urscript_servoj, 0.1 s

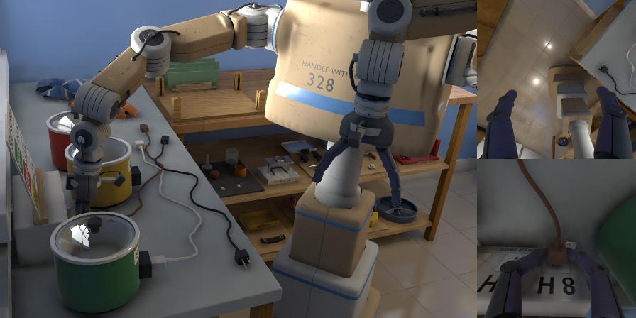R joints 84 35 -112 46 -61 6 57, 507 -463 51, 13 -11 -99, 65 76 1, 21, tips 0 -18 145, 0 19 146. L joints 127 7 -114 92 -69 35 -96, 393 115 288, 0 0 -100, 0 -100 0, 126, tips 0 75 146, 0 -74 147. Torso joints 586. Base. Camera 1220 263 738, -81 -38 -45, -45 89 6
servoj([1.4673, 0.6071, -1.9596, 0.7962, -1.0711, 0.1018, 0.9871]) # right
rq_move(213) # right
set_thumb([0.000, -0.018, 0.145]) # right
set_index([0.000, 0.019, 0.146]) # right
servoj([2.2105, 0.1144, -1.9972, 1.5981, -1.2100, 0.6168, -1.6813]) # left
rq_move(0) # left
set_thumb([0.000, 0.075, 0.146]) # left
set_index([0.000, -0.074, 0.147]) # left
set_torso([0.586])
set_base([0.000, 0.000, 0.0000])

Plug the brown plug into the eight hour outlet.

servoj([1.4590, 0.5688, -1.9820, 0.7019, -1.0606, 0.1474, 0.9524]) # right
rq_move(243) # right
set_thumb([0.000, 0.010, 0.130]) # right
set_index([0.000, -0.023, 0.121]) # right
servoj([2.2094, 0.1116, -1.9994, 1.5926, -1.2098, 0.6187, -1.6843]) # left
set_base([0.000, 0.000, 0.0001])
